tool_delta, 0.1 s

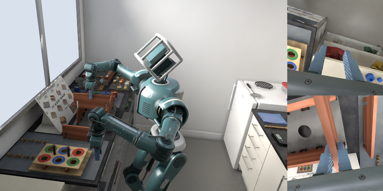R -305 765 1493, 0 100 0, -3 0 -100, 12. L -159 751 889, 0 100 0, -4 0 -100, 34. Base. Camera 1838, 3 44 90, 100 -6 0

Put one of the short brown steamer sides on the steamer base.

R500500504500500500488 B500500500
